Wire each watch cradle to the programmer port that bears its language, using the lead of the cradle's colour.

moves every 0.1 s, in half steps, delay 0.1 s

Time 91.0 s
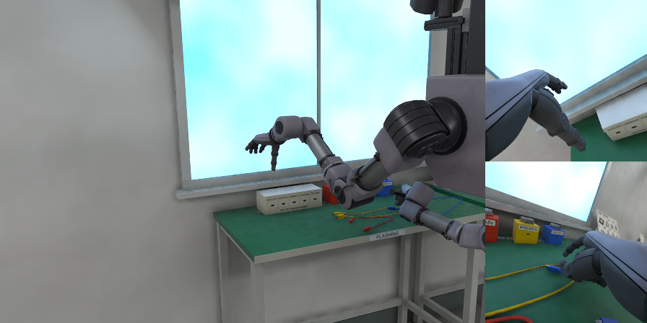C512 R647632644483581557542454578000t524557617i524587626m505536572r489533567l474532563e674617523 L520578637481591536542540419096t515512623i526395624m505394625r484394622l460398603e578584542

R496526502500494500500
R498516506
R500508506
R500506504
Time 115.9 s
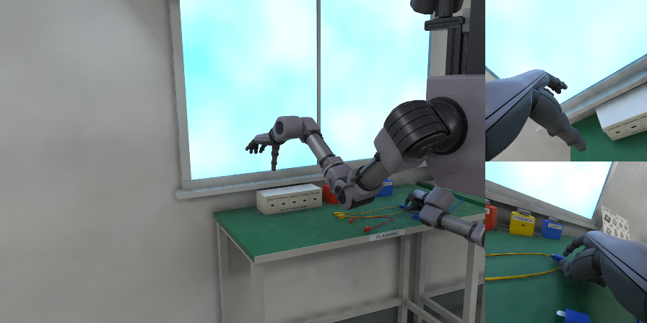C512 R658637645476580554532454583000t524557617i524588625m505536572r489533567l474532563e690618523 L521579637481591536542540419096t515512623i526395624m505394625r484394622l460398603e578584542

hold
hold
Rt500500499i499492500
Ri499488501
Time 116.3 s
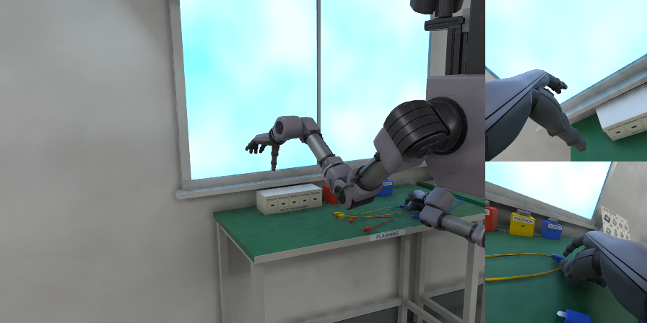C512 R657637645476580555532453582000t524557617i524588625m505536572r489533567l474532563e691618523 L520578637481591536542540419096t515512623i526395624m505394625r484394622l460398603e578584542

Ri499489501
Ri498483497
Ri498483497
Ri499483496
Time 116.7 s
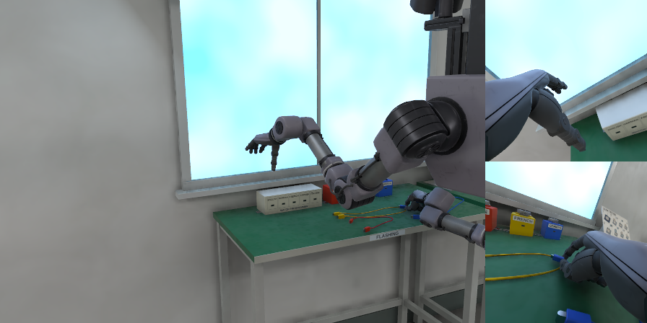C512 R657637645476580555532453582000t524557616i523575626m505536572r489533567l474532563e691618523 L520578637481591536542540419096t515512623i526395624m505394625r484394622l460398603e578584542

Rt500501500i499484495
Rt500503500i499484495
Rt501505500i499484495
Rt501507498i499484495
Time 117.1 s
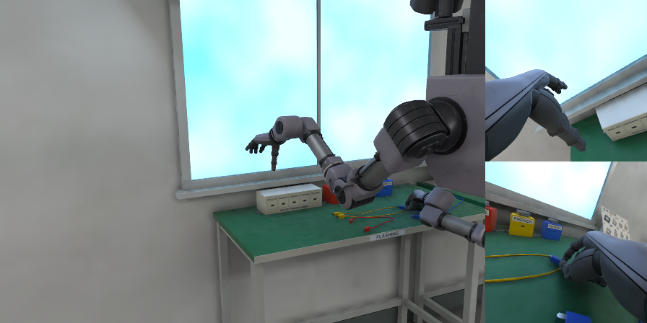C512 R658637645476580555532453582000t524555617i522567624m505536572r489533567l474532563e691618523 L521578637481591536542540419096t515512623i526395624m505394625r484394622l460398603e578584542

hold
hold
Rt499499499i500504500
Rt498498498i501510500
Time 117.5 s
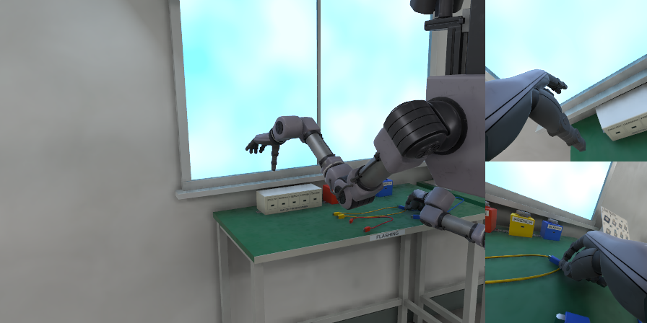C512 R658636645476580555532453582000t525556619i522566624m505536572r489533567l474532563e691618523 L520578637481591536542540419096t515512623i526395624m505394625r484394622l460398603e578584542

Rt497496498i501509499
Rt497495500i501508499
Rt499496501i501511499
Rt500499502i501507500
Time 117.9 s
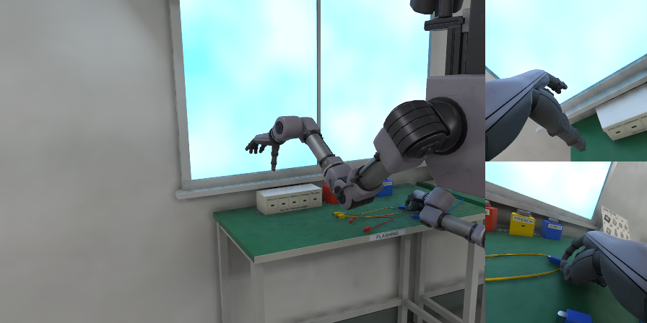C512 R657637645476580555532453582000t523555615i523576623m505536572r489533567l474532563e691618523 L520578637481591536542540419096t515512623i526395624m505394625r484394622l460398603e578584542

Rt501500502
Ri500500501
Rt501500503
Rt500499502
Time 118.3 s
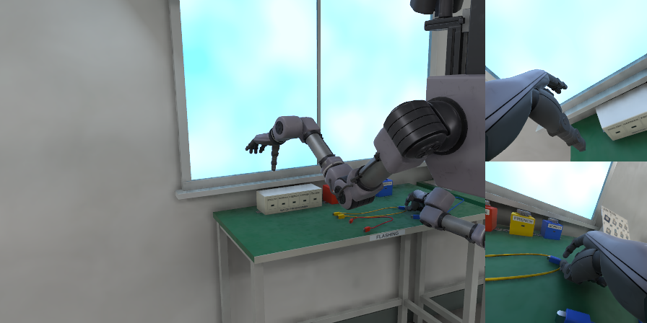C512 R658637645476580555532453582000t524556616i524583623m505536572r489533567l474532563e691618523 L520579637481591536542540419096t515512623i526395624m505394625r484394622l460398603e578584542

hold
Rt499497501
R500500502498498500500t499495502
R502498502492494502500t498493502
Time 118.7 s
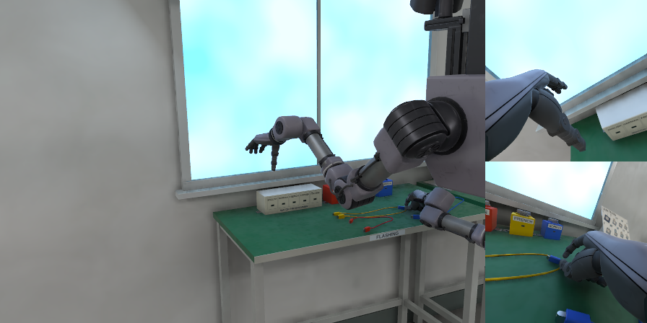C512 R657637645476580555532453582000t525557617i524583624m505536572r489533567l474532563e691618523 L520578637481591536542540419096t515512623i526395624m505394625r484394622l460398603e578584542

R504492502484488505500t498492502
R504488502478484507500t498492503
R504486502476482509500
R502486500478482507500t500501501
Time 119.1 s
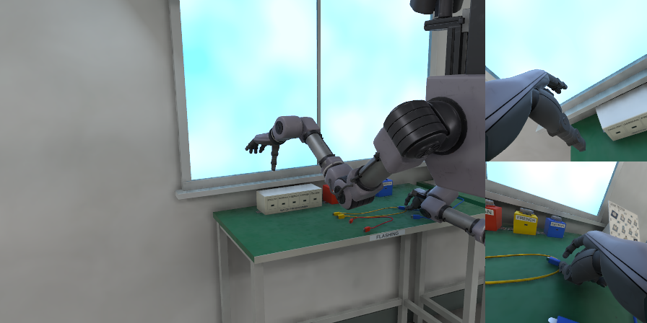C512 R658636645469584545527463589000t523552618i524583624m505536572r489533567l474532563e693618526 L520578637481591536542540419096t515512623i526395624m505394625r484394622l460398603e578584542

R502488500480484505500t501505499
R500492500488490505500i500499501
Rt501504498
R500500498498500500500
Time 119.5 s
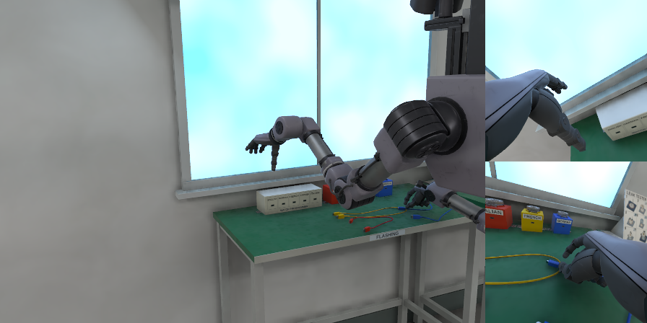C512 R658634645461587530519475595000t523554619i524582624m505536572r489533567l474532563e699618532 L520578637481591536542540419096t515512623i526395624m505394625r484394622l460398603e578584542

hold
hold
hold
hold
Rt499494503i500502500
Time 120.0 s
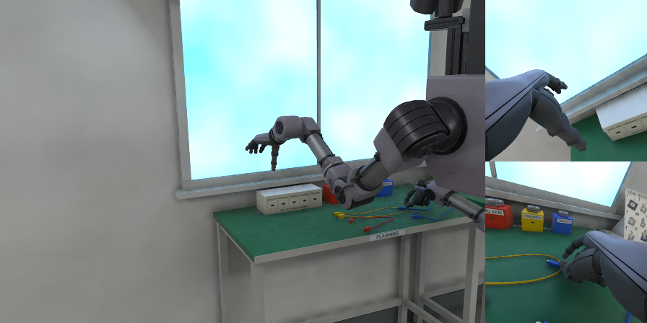C512 R658634644461587530519476595000t524556617i524582625m505536572r489533567l474532563e699618532 L520578637481591536542540419096t515512623i526395624m505394625r484394622l460398603e578584542

hold
hold
Rt500498501
hold
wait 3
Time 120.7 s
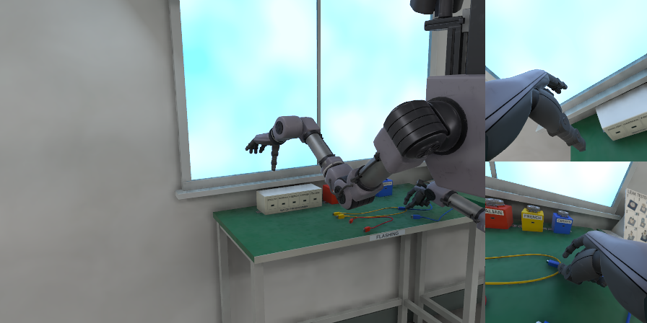C512 R658634644461587530519476595000t523550620i524583625m505536572r489533567l474532563e699618532 L520578637481591536542540419096t515512623i526395624m505394625r484394622l460398603e578584542

hold
R490498501
R480496499
R476500499
R478510499
R486514503502500500500
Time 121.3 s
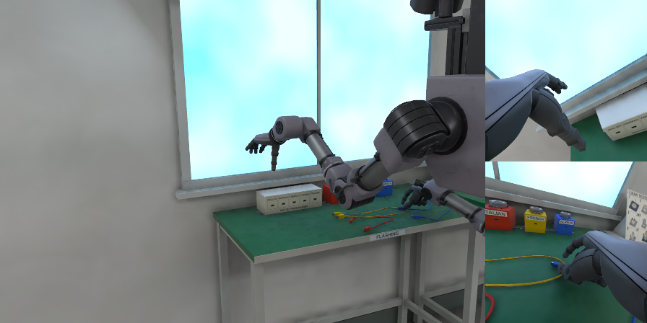C512 R655633644461587530519476595000t523550620i524583625m505536572r489533567l474532563e695618532 L520578637481591536542540419096t515512623i526395624m505394625r484394622l460398603e578584542

R494514504
R498510506
hold
Rt499499501
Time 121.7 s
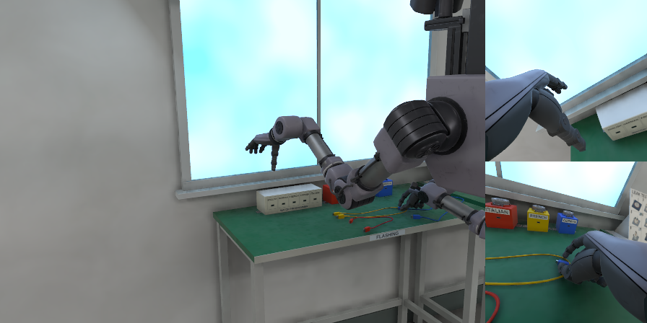C512 R653636645461587531519475595000t524551620i524583625m505536572r489533567l474532563e693618532 L520578637481591536542540419096t515512623i526395624m505394625r484394622l460398603e578584542

R500504500t499497502
Rt498496503
Rt498495503
Rt497494503
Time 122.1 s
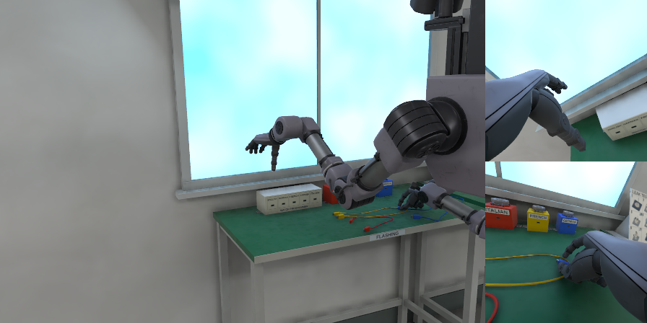C512 R653636645461587531519475595000t524551620i524583625m505536572r489533567l474532563e693618532 L520579637481591536542540419096t515512623i526395624m505394625r484394622l460398603e578584542

R500506500t498498501i499490501
Rt499500499i499492502
Rt499501499i498483498
Ri499483497
